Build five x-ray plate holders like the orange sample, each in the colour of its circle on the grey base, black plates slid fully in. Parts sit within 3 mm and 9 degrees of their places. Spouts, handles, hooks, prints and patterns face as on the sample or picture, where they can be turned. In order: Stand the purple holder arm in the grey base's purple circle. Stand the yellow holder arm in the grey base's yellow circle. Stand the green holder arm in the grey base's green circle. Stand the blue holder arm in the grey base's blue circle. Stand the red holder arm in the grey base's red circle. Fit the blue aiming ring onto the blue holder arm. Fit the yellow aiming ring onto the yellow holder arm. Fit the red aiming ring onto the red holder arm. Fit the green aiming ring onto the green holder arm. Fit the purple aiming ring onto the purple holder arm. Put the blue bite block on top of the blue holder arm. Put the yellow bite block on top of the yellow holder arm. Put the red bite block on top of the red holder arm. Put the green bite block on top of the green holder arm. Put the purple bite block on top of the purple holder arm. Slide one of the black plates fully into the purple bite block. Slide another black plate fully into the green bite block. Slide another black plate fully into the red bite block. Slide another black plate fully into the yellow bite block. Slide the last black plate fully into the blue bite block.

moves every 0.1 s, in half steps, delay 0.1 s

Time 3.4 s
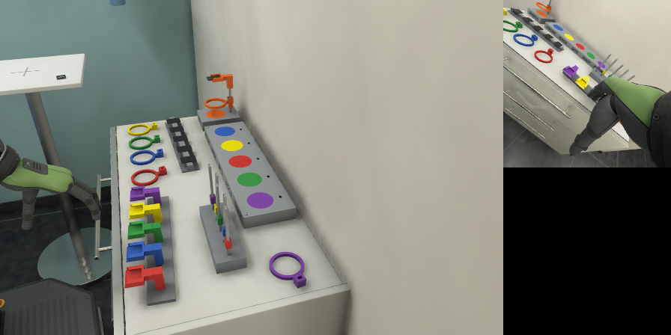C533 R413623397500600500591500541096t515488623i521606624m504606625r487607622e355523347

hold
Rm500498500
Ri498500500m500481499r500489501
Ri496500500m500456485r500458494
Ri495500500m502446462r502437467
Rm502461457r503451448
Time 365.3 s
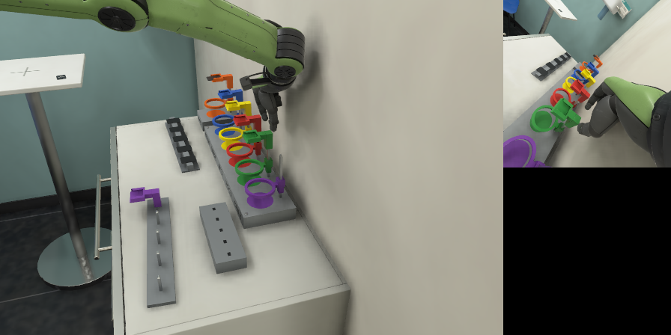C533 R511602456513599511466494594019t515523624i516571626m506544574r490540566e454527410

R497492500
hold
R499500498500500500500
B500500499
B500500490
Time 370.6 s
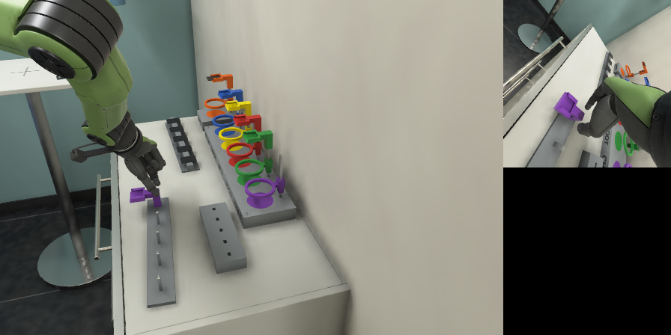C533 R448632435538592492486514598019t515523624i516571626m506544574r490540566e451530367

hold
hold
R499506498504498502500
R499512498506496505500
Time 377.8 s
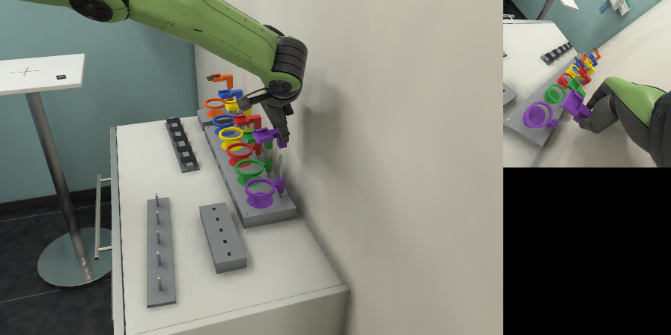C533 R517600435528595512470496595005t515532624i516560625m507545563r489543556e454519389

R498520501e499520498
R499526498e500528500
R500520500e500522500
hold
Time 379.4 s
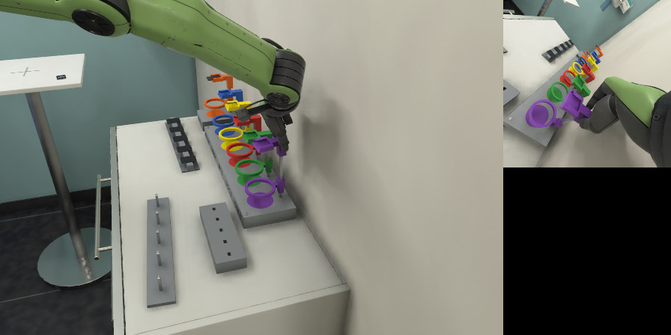C533 R517605436529595512471497596005t514533624i516560625m507545563r489543556e454523389

R500506500499502498500
R497508500
R497508500500502500500
R500508500
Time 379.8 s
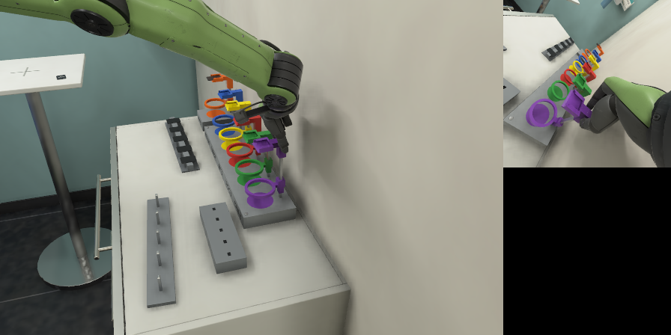C533 R517606435530595511472497596005t514533624i516560625m507545563r489543556e454524389

R500506500498502501500
hold
hold
R499504498500500500500
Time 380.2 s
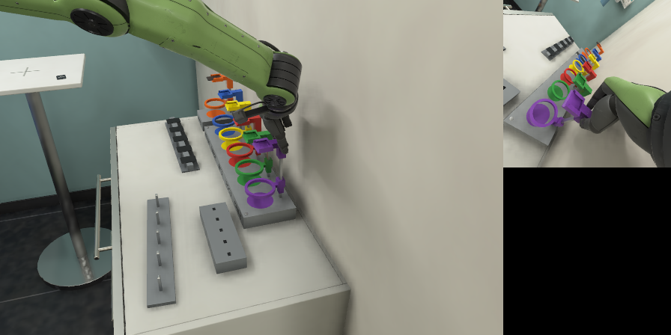C533 R517606436530595510474498596005t514533624i516560625m507545563r489543556e454523389

hold
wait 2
R500508500
R500516500e499514498
R499522498e499520498
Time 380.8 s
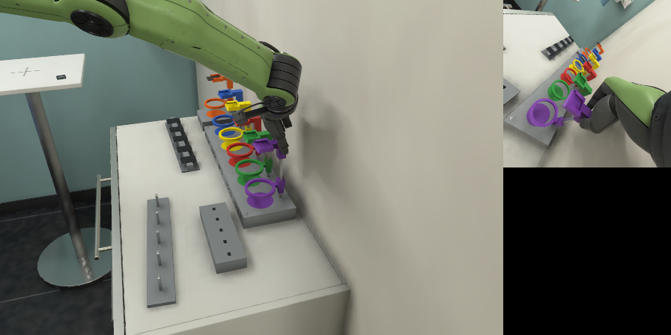C533 R517607436530595510474498596005t514533624i516560625m507545563r489543556e454524389

R499520498e499516498
hold
hold
hold
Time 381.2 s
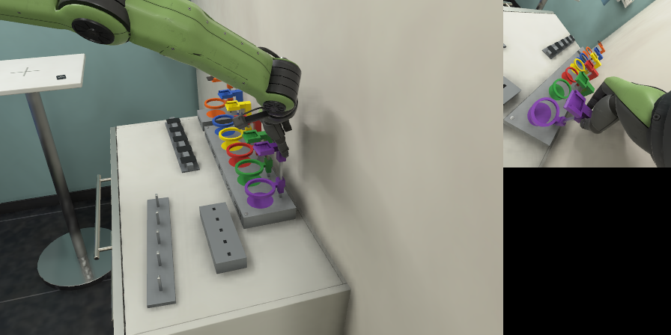C533 R517609436530595510474498596004t513533624i516560625m507545563r489543556e454526389

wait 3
R499514498
R499526498t505518494e499520498
R499538498e499532498
R500540497e499534498
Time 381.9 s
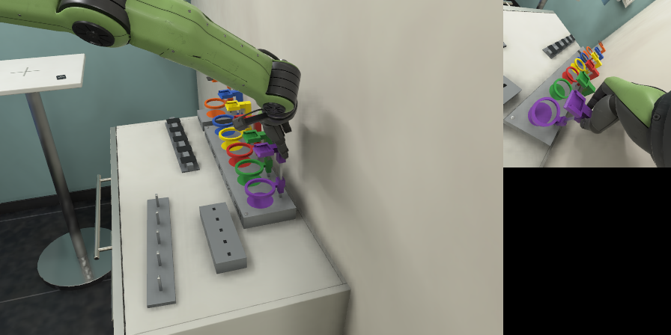C533 R517610436530595510474498596004t513533624i516560625m507545563r489543556e454528389

R500528497e499522498
hold
hold
hold
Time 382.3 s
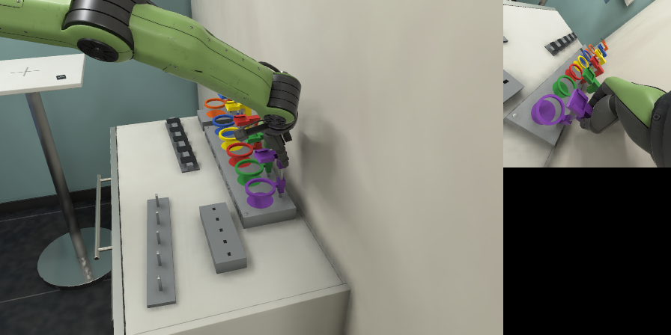C533 R517615436530595510474498596004t513533624i516560625m507545563r489543556e454532389

hold
hold
Rt506518494i503482493
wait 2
R500504500499504506500
R500500500499508508500t504514496i502486496
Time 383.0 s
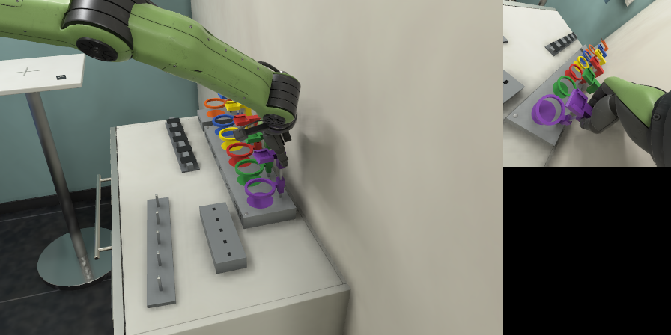C533 R517615436530595510474498596004t514533624i516560625m507545563r489543556e454532389

Rt502505499i501495499
R500502500500504503500t500499500i500501500
Rt500498500i500502500
Rt500497500i499503500
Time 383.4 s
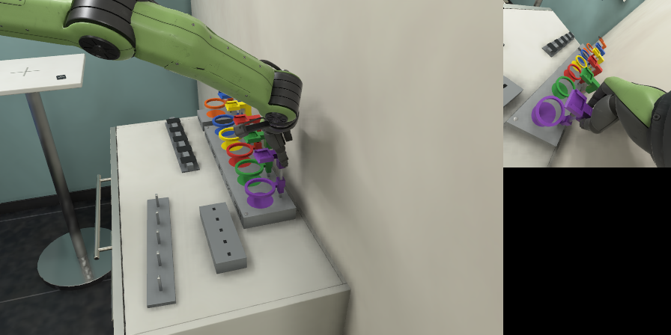C533 R517614436527596508478498597006t514532624i516561626m507545563r489543556e454532389

R498500501t500496500i499504500
Rt501494500i500506500m500499505r500498504
Rt501496500m500499504r500499505
Rm500499507r501499505
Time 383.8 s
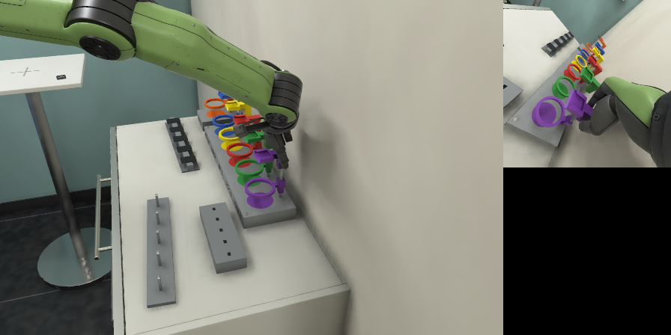C533 R517615436526596508478498598013t514527624i515566626m507545564r489543557e454532389

R500498500500500500500t501498500i500502500r501499505
R500492500500498503500t501493500i500506500m500501504r500499505
R499484498501496504500t500494500m500500502
R499472498500496507500m500500502
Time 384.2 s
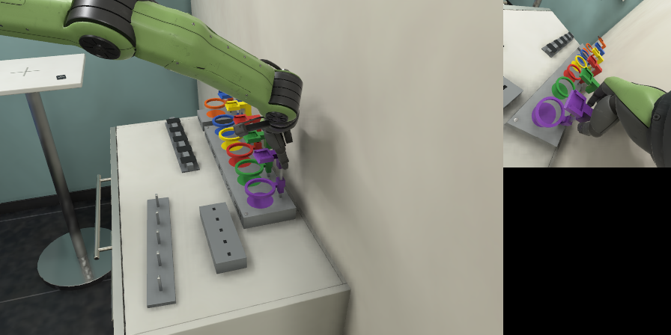C533 R517614436526596508477498597019t515523624i515571626m507544571r490541564e455531390

R497466500501496509500m500499503
R497470500501496509500t500499500
R497478500502496506500
R500488500500498503500
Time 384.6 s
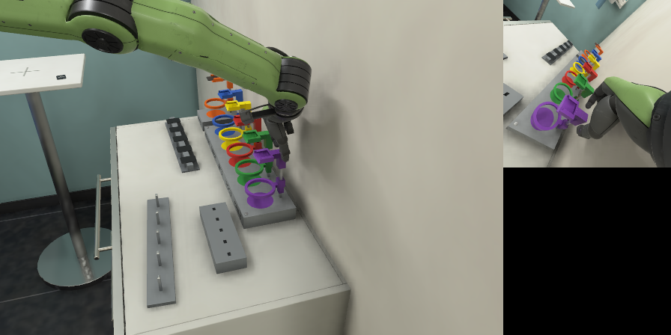C533 R517608435520598510475495597025t515519624i515575626m507543574r490541566e455530391

hold
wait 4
R497500500
hold
hold
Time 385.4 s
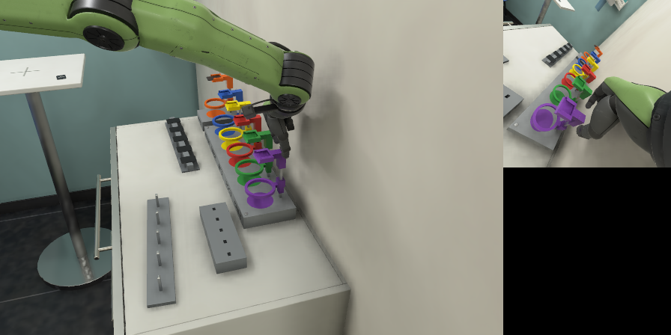C533 R516606435518598510474495596025t515519624i515575626m507543574r490541566e455529392

R500500500
hold
Ri500501500
Rt500497501i500505501
Rt500487502i499515501
Rt500477500i500522499
Rt500476498i500522497
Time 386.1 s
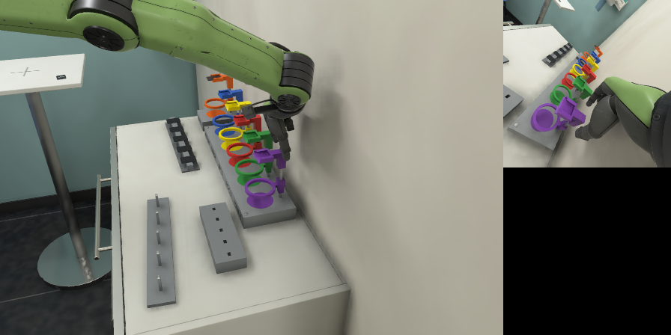C533 R517607435518598510474495596040t515510626i515586627m507543574r490541566e455529392

Rt500482497i500516497
Ri500508498
hold
hold
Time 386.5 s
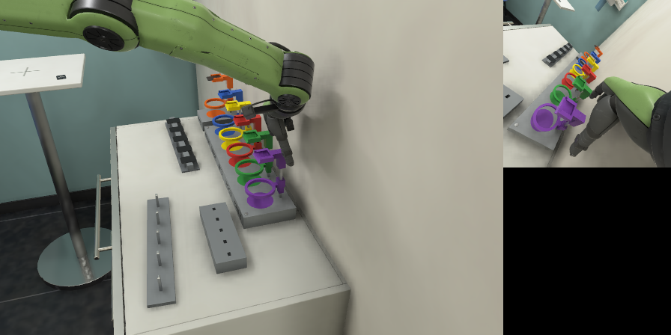C533 R517607435518598510474495596071t515488623i515605624m507543574r490541566e455529392

hold
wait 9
R483502514500498507500t500505502i500489502
R465504530500496514500t500512501i500482497
R446504545501494519500t500512501i500484495
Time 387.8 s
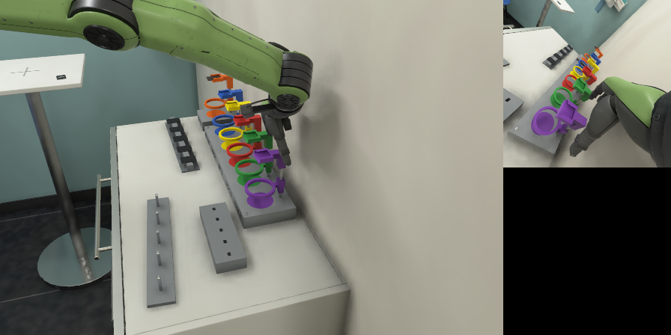C533 R514607437515598510473494596066t515490624i515598625m507543574r490541566e455529392

R433506554502492523500t500511501i500487486
R425506560500492524500t500499500i501488486
R415506564498494526500t509504502i501493493
R408506567497494524500t517516507i500501505m500500499
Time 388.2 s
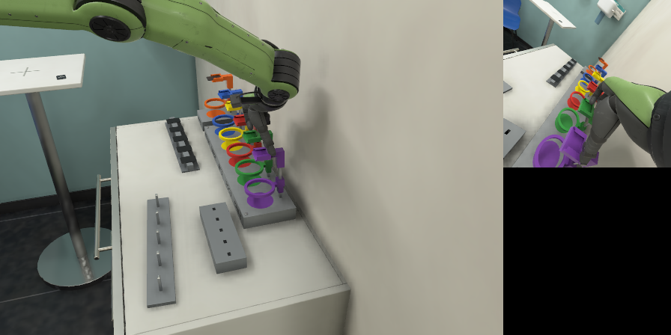C533 R501608448499599510469490595064t495481617i516577610m507543574r490541566e456526395

R408510567498496518500t515521508i500502507m500500497r500500498
R415506567500496514500t505520505i500499503r500500497
R426506559498498511500t501510501i500496499m500500497
R430506556497498507500t500495498i499502495m500500503r500499502
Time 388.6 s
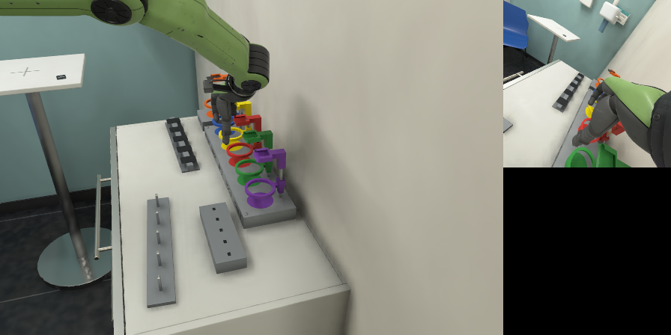C533 R480610464486599506466489594041t515504626i516577615m507543571r490541563e456522401

R425504557497498502500t500499498i500501493
R423504558495498496500t500503494
R425502557494498492500t500509490i501497497
R439502545497498492500t501513483i501496499
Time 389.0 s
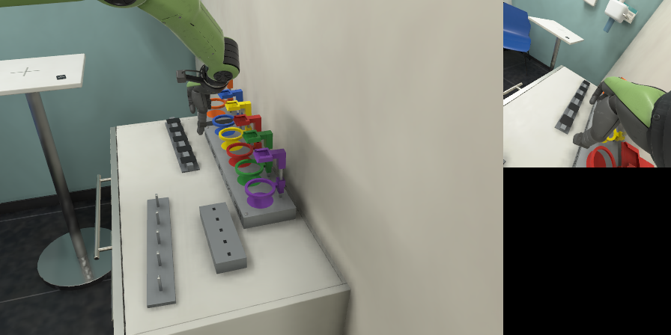C533 R463611476488599502465494593038t515507620i516577608m507543575r490540566e455516408

R456500531498498494500t501512486
R477500516499500496500t500505498i500497499m500500499
Rt500503503i501493498m500500497r500501498
Rt500502498i500501500m499500500r501500500
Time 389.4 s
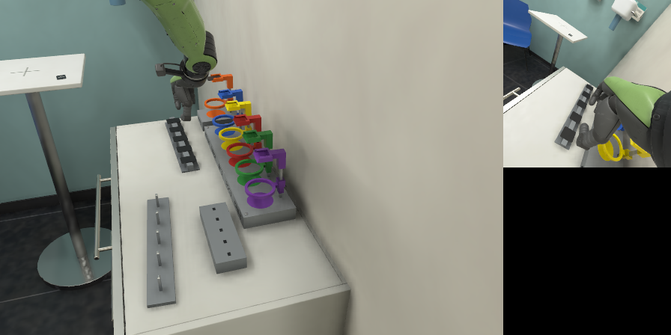C533 R458611480491600501465496593026t516517610i517573607m507543574r490540566e455513411

Rt500502497i500499500m499500500
Rt500505496i500496499m500500498r500500498
Rt500499498i499502500m500500501r500500501
Rt500499499i499504501
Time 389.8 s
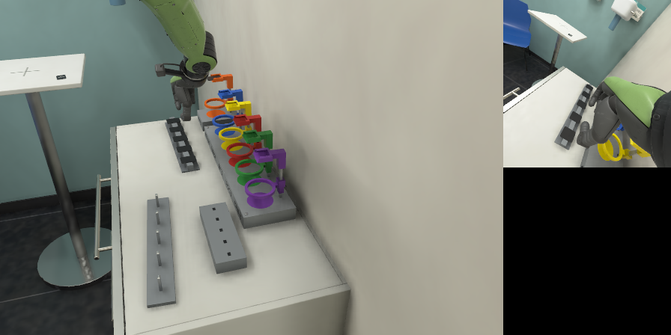C533 R458611480491600501465496593020t516522607i517569606m506543572r490540564e455513411

hold
hold
hold
R500508500e500508500
R500520500e500522500
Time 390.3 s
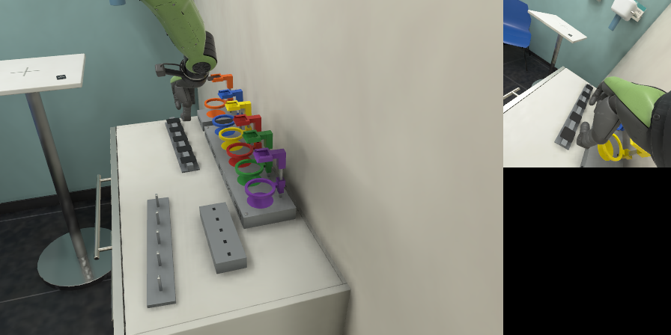C533 R458611480491600501465496593024t516520607i516574608m506543574r490540566e455513411

R500536500e500534500
R501548502e500542500
R500556503e500546500
R500554503e500546500
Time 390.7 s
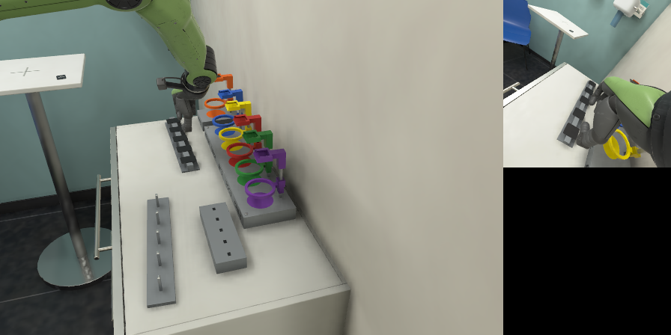C533 R458620480492600501465496594024t516520607i516574608m506543574r490540566e455520411

R500550503e500544500
R500548503e500544500
R501546504e500544500
R501546504e500542500
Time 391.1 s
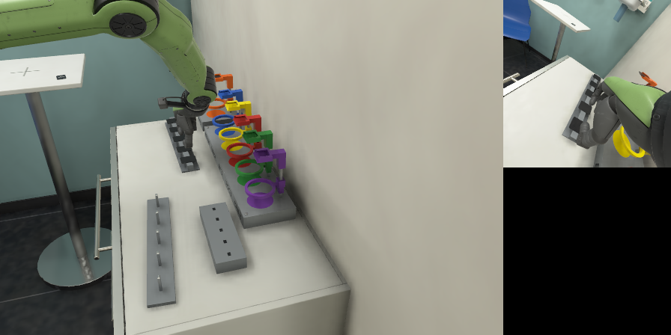C533 R458632480492600501465496594024t516520607i516574608m506543574r490540566e455533411

R501546504e500544500
R501542504e500542500
R502530503e500536500
R501514502
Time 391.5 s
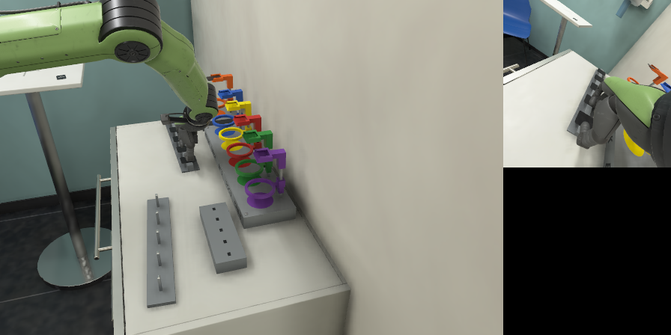C533 R458639480492600501465496593024t516520607i516574608m506543574r490540566e455540411

hold
hold
hold
hold
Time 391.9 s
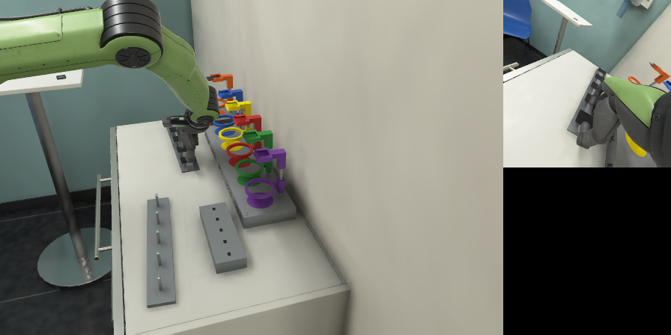C533 R458640480491600501465496593024t516520607i516574608m506543574r490540566e455542411

hold
hold
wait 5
R498504501500500497500
R498510501499502496500
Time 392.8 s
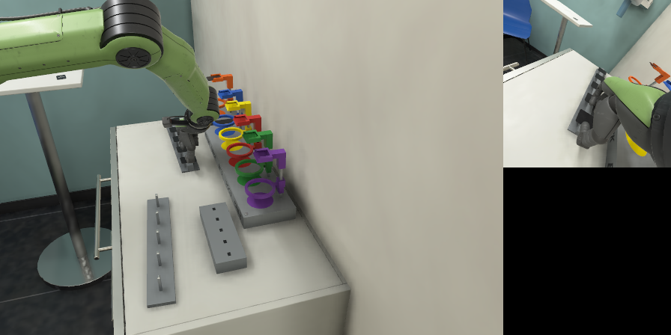C533 R458640480491600501465496593024t516520607i516574608m506543574r490540566e455542411

R500516500497504492500
R500520500498506490500
R500516500499504488500
R500512500499502491500
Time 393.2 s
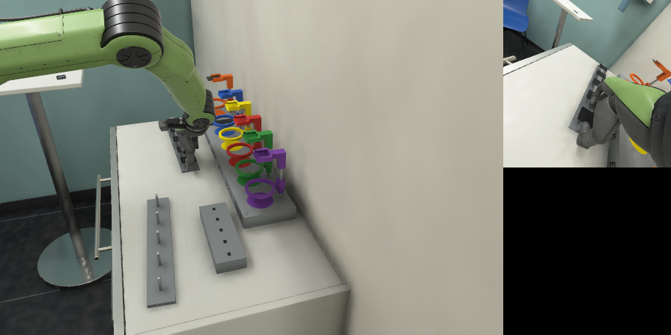C533 R458644480498600500467499595024t516520607i516574608m506543574r490540566e455543412

hold
hold
Rt501500500
Rt501505500i500496501
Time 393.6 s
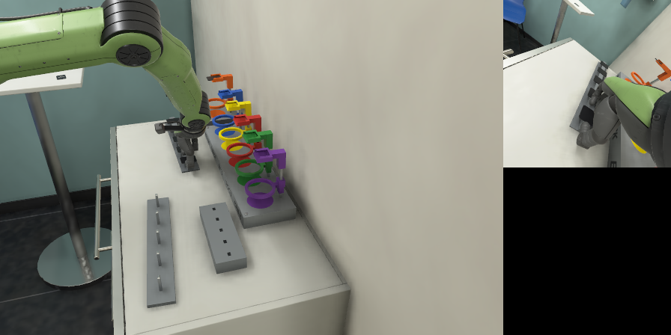C533 R458645480501600500468500595024t516520607i516574607m506543574r490540566e455542413

R499502498t501504500
Rt501505500i501496501
Ri500495501
hold
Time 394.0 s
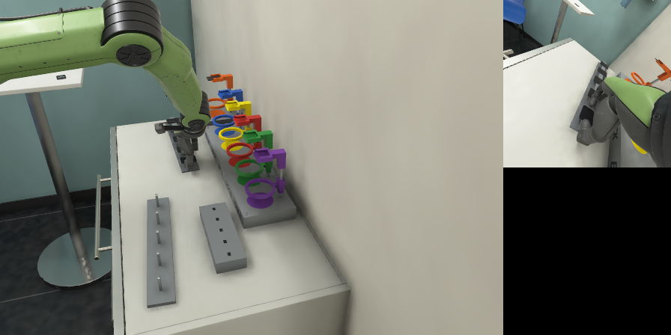C533 R458645480500600500468500595017t517524606i517570607m506543574r490540566e455542413

Rt500502500i500495500
Rt500501500i500499500
Rt500500499i501498499m500500499r500500499
Rt500502498i501496498m500500497r500500497
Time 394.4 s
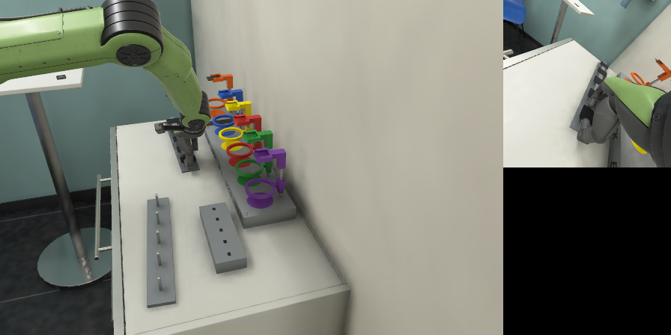C533 R458645481500600500468500595015t517525607i517567608m506543574r490540566e455542413

Rt500504498i501495498
Rt500505499i500494499m500500497r500500497
Rm500500497r500500497
Rm501500497r500500497
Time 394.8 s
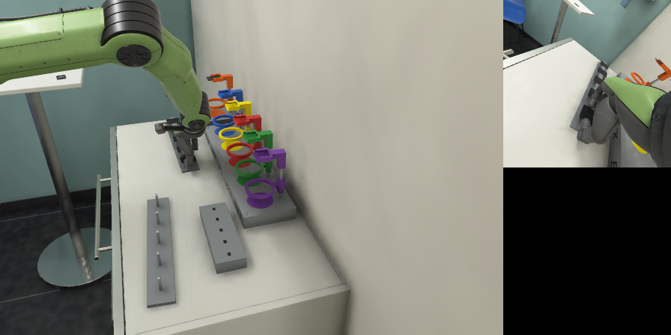C533 R458645480500600500468500595015t517525606i517567607m506543571r490540563e455542413

Ri501494498m501500497r500500497
hold
Rm500500497r500501497
hold
Rm500500497
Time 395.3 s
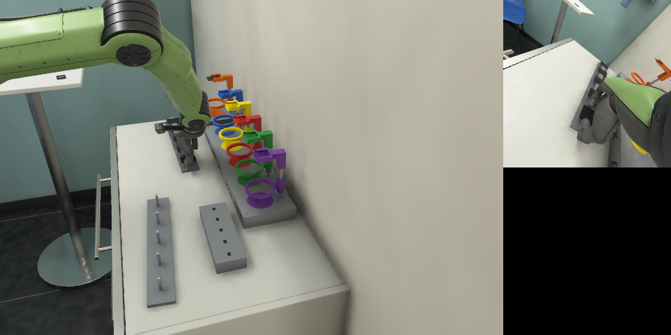C533 R458645480500600500468500595015t517525607i517567608m507543567r490540559e455542413

Rm500501498r500501499
hold
hold
R500500497m500501499r499501499
R500488497e500486500
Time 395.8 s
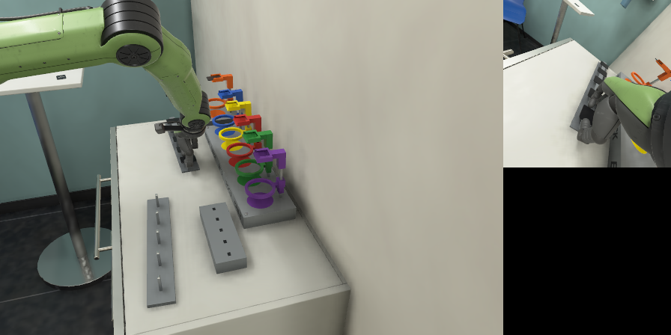C533 R458645480500600500468500595015t517525607i517567608m507544564r490542557e455542413

R500472500e500470500
R498456501e500462500
R497444500e499456498
R499444498e500454497
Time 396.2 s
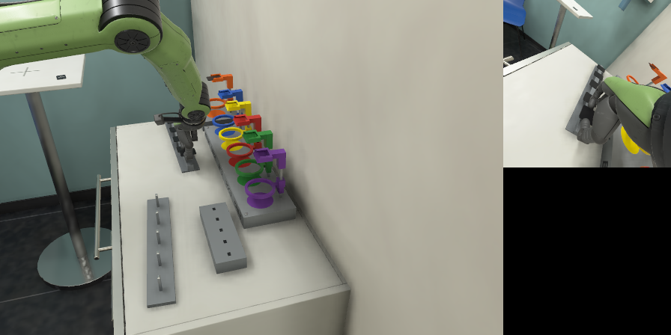C533 R458638481500600500468500595015t517525607i517567608m507545563r489543556e455537413

R500450497e500456500
R499452496e500456500
R499454496e500456500
R498450497e500456500
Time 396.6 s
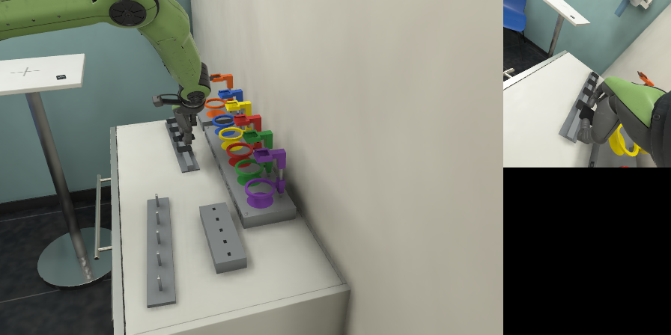C533 R458627481499600500467500595015t517525607i517567608m507545563r489543556e455527413

R498452497e500456500
R498458497e500458500
R499470496e500464500
hold
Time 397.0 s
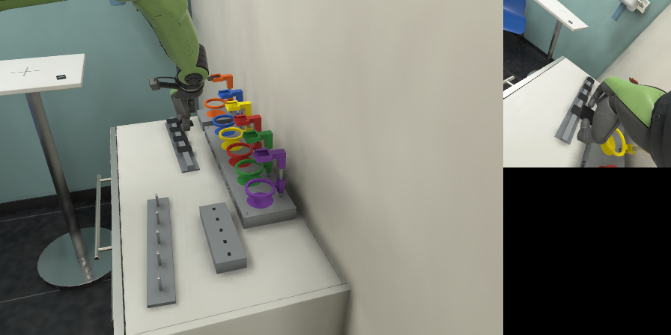C533 R458618480500600500468500595015t517525607i517567608m507545563r489543556e455517413

hold
hold
R500498503
hold
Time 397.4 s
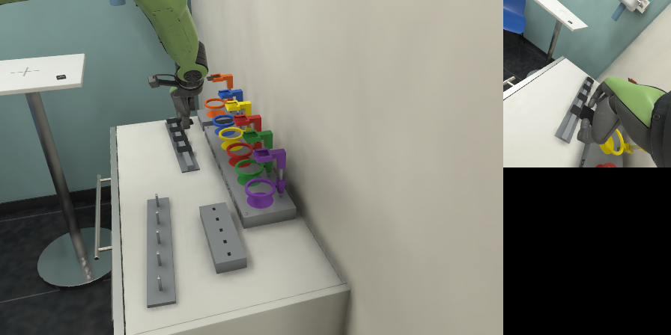C533 R458617480500600500468501595015t517525607i517567608m507545563r489543556e455515413

hold
R506498491501500504500
R515498483501502512500
R524496471501502519500
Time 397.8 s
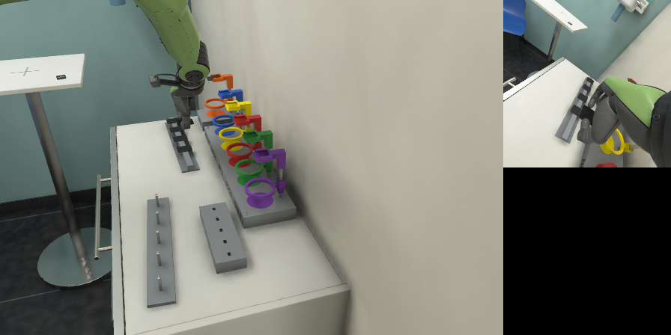C533 R459617479498600500468499595015t517525607i517567608m507545563r489543556e455515412

R530494459500500522500
R535492452499500523500
R537490448499498523500
R538488442499498520500
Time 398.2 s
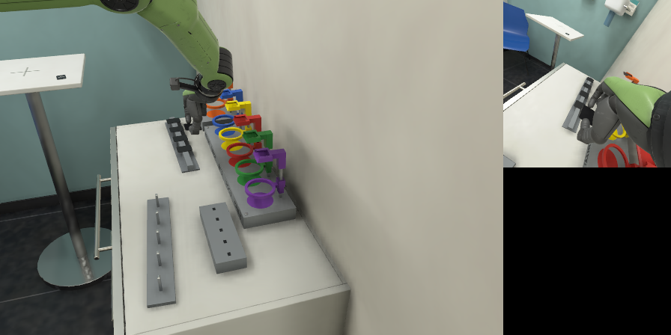C533 R466615469480598500469493595015t517525607i517567608m507545563r489543556e456521404

R543486436500498517500
R547486428499498513500
R549486420498498511500
R549486417497500507500
